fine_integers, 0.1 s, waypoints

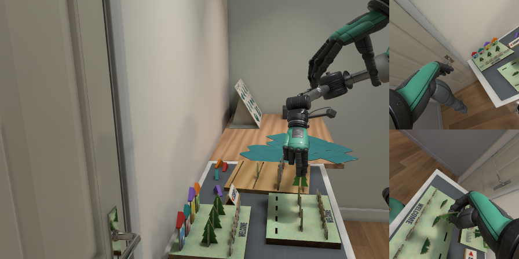R 404 76 176, 1 0 -100, 7 100 0, 0, tips 15 39 124, 24 54 125, 7 54 125, -10 43 56, -22 42 51. L 349 431 506, 0 0 -100, -100 -1 0, 96, tips 15 12 123, 21 -106 124, 4 -106 125, -13 -107 122, -28 -104 102. Base. Camera 485 1252 621, 20 -95 -25, -98 -20 -4
40403,7645,17610,1143,31346,50,0,1516,3932,12375,2389,5356,12527,688,5415,12521,-1027,4265,5583,-2171,4156,5058,34860,43061,50610,-22277,22101,-8,9600,1503,1199,12309,2110,-10566,12424,399,-10620,12530,-1255,-10690,12154,-2815,-10437,10222,0,0,0

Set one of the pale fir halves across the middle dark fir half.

40282,7855,15398,390,31318,71,10,1615,5006,11987,2261,4790,12289,599,4910,12286,-1004,4211,5603,-2101,4074,5106,34804,43006,50653,-22215,22220,2,9600,1503,1199,12308,2110,-10566,12424,399,-10620,12530,-1255,-10690,12154,-2815,-10437,10222,-44,-54,-3
